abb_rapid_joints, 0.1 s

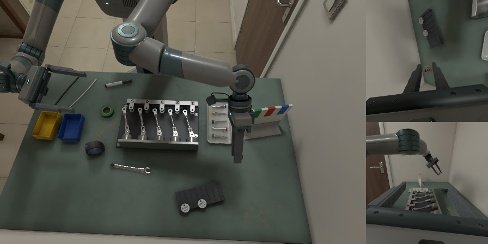R joints 42 25 -25 99 112 -69 136, 601 -15 1079, -5 100 -7, 99 5 -12, 128. L joints 94 -12 94 99 -56 -76 6, 708 556 1010, 61 17 -78, -77 -10 -63, 31. Torso joints 686. Base. Camera 962 418 1711, -44 -7 -89, -18 98 1
T_ROB_R: MoveAbsJ [41.7,25.2,-24.8,99.1,112.5,-68.6,136.4], vmax, fine, tool0;
T_ROB_R: g_MoveTo 128.0;
T_ROB_L: MoveAbsJ [94.5,-12.3,93.9,99.3,-55.5,-75.6,6.1], vmax, fine, tool0;
T_ROB_L: g_MoveTo 31.3;
Set_torso [686.2];
Set_base [0.0,0.0,0.0];

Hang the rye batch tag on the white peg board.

T_ROB_R: MoveAbsJ [41.7,25.2,-24.8,99.1,112.4,-68.6,136.4], vmax, fine, tool0;
T_ROB_L: MoveAbsJ [92.2,-11.6,89.2,104.3,-55.7,-81.9,-16.2], vmax, fine, tool0;
T_ROB_L: g_MoveTo 28.6;
Set_base [-0.1,-0.2,0.0];
